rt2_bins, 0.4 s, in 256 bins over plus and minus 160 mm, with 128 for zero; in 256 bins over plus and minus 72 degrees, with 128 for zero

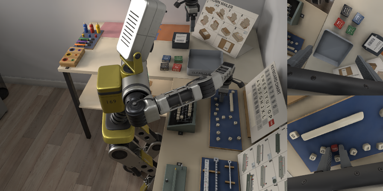R 515 66 21, 0 0 -100, -38 -92 0, 20. L 388 392 316, 0 0 -100, 0 100 0, 110. Base. Camera 73 -932 1051, 1 73 -69, 99 -7 -7

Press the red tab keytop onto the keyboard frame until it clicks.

0 128 128 128 128 128 128 255 128 128 128 128 128 128 0 128 128 128
